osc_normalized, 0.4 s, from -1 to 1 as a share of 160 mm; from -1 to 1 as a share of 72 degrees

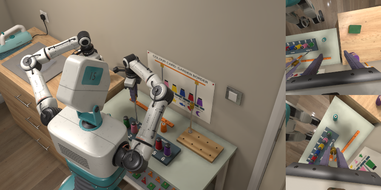R 462 63 250, 0 0 -100, 96 29 0, 24. L 441 311 328, 9 -1 -100, 14 99 0, 90. Base. Camera -547 -761 1554, 57 43 -70, 56 -83 -6

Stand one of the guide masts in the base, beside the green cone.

[0.000, 0.000, 0.000, 0.000, 0.000, -0.248, 1.00, 0.000, 0.000, 0.000, 0.000, 0.000, 0.000, -0.41, 0.000, 0.000, 0.000]
